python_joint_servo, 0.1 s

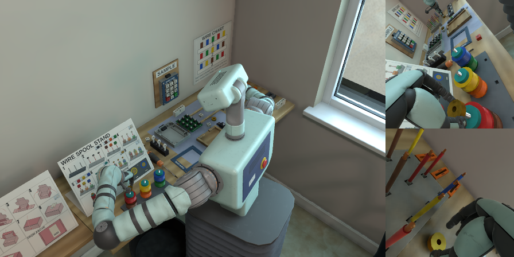R joints 9 56 8 56 43 -84 104, 319 -750 29, 0 0 -100, -17 -99 0, 25, tips 13 13 104, 13 65 105, 5 37 63. L joints 47 65 -55 113 107 -60 -17, 408 163 134, 0 0 -100, -18 98 0, 13, tips 13 -21 104, 13 -56 106, 6 -38 53. Torso joints 289. Base. Camera -379 940 1441, 39 -63 -67, -85 -52 0
right.servo_j([0.161, 0.986, 0.141, 0.975, 0.745, -1.468, 1.808])
right.gripper.move(0.025)
right.move_thumb(0.013, 0.013, 0.104)
right.move_index(0.013, 0.065, 0.105)
right.move_middle(0.005, 0.037, 0.063)
left.servo_j([0.823, 1.138, -0.954, 1.971, 1.860, -1.044, -0.293])
left.gripper.move(0.013)
left.move_thumb(0.013, -0.021, 0.104)
left.move_index(0.013, -0.056, 0.106)
left.move_middle(0.006, -0.038, 0.053)
torso.move(0.289)
base.move(0.000, 0.000, 0.000)

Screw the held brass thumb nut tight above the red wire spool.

right.move_thumb(0.012, 0.013, 0.105)
right.move_index(0.013, 0.066, 0.105)
left.servo_j([0.816, 1.136, -0.954, 1.967, 1.856, -1.040, -0.302])
left.gripper.move(0.000)
left.move_thumb(0.014, -0.031, 0.101)
left.move_index(0.015, -0.046, 0.103)
left.move_middle(0.006, -0.037, 0.053)
